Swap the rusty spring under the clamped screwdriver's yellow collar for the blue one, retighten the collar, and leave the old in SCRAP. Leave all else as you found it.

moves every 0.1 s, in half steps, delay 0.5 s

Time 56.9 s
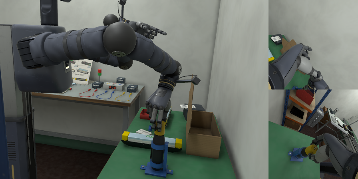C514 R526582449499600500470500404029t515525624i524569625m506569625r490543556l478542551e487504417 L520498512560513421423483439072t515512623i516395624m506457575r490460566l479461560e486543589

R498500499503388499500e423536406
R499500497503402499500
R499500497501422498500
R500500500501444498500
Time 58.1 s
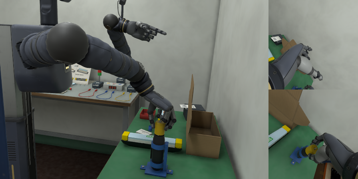C514 R526581449499600500599501489029t515525624i524569625m506569625r490543556l478542551e461508386 L520498511560514421423483439072t515512623i516395624m506457575r490460566l479461560e486543589

R500500500500520500500t500498500i500503500m500503500
R500500500500540500500t500497500i500504500m500504500
R499500502500564500500t500494500i500505500m500505500r500498502l500499502
R501500503499588502500t500495500i500503500r500499504e567484560
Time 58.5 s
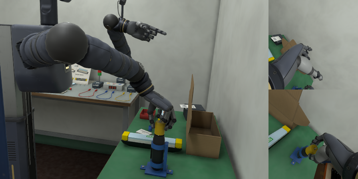C514 R526581449500600500599500489031t515524624i524569625m506569625r490543556l478542551e460508386 L520498511560514421423483439072t515512623i516395624m506457575r490460566l479461560e486543589

R501500503499606502500t500497500i500502500r500498507l501498506
R502498501498616499500m500501500l501499503
R500500500497618501500r500500504
R497500501499618502500r500500502l501499503e553502574
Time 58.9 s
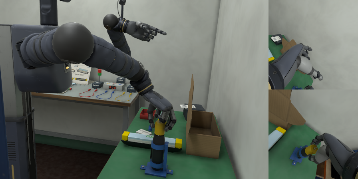C514 R526581449500600501592500460039t515520624i524574625m506574625r490543556l478542551e466508390 L520498511560514421423483439072t515512623i516395624m506457575r490460566l479461560e486543589

R497500501499618502500r500500502e542486570
R500498500497618501500e531488559
R502498501498618499500r500500502l500500502
R502500501500618500500r500499501l500500501
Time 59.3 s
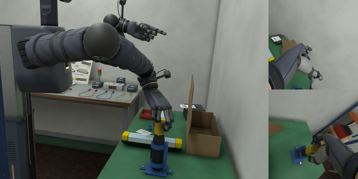C514 R526581449500600500533500406044t515517624i524576625m506576625r490541563l479540556e481508406 L520498512560514421423483439072t515512623i516395624m506457575r490460566l479461560e486543589

R498502499500616500500
R499500497500616500500e499520491
R499500497500618500500
R500500500500618500500
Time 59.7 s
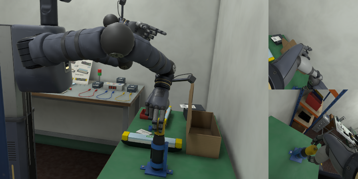C514 R526581449500600500448500415044t515517624i524576625m506576625r490541565l479539559e488507418 L520498512560513421423483439072t515512623i516395624m506457575r490460566l479461560e486543589

R498500499500616500500
R498500499500616500500
R498500499500618500500
R498498499501618498500
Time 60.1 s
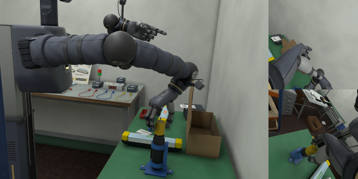C514 R526581449500600500401500486044t515517624i524576625m506576625r490540566l479539560e488512416 L520498511560514421423483439072t515512623i516395624m506457575r490460566l479461560e486543589

R498498499501618498500
R498500499501616498500
R498500499499616497500
R497498501499608497500e427476450
